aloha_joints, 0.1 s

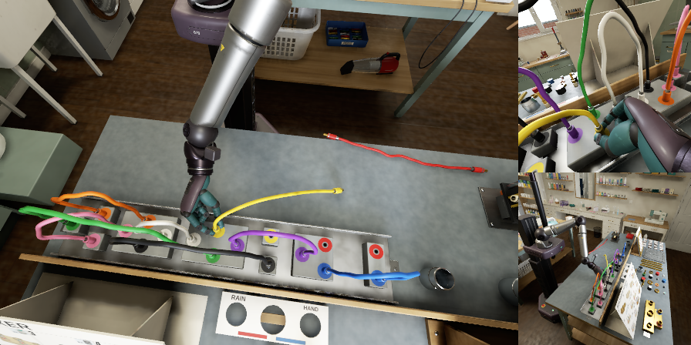R joints -37 72 -37 104 -5 -46 104, 647 98 918, 49 58 -65, 77 -64 1, 3, tips 19 34 124, 16 59 126, 7 45 63, -10 43 56, -22 42 51. Torso joints 803. Base. Camera 751 219 1506, -41 -5 -91, -13 99 1
[-0.651, 1.251, -0.638, 1.816, -0.085, -0.799, 1.823, 0.03, 0.019, 0.034, 0.124, 0.016, 0.059, 0.126, 0.007, 0.045, 0.063, -0.010, 0.043, 0.056, -0.022, 0.042, 0.051, 0.803, 0.000, 0.000, 0.000]

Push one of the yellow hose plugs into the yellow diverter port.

[-0.648, 1.239, -0.638, 1.823, -0.097, -0.795, 1.824, 0.07, 0.020, 0.030, 0.124, 0.016, 0.063, 0.126, 0.007, 0.045, 0.063, -0.010, 0.043, 0.056, -0.021, 0.042, 0.051, 0.803, 0.000, 0.000, 0.000]
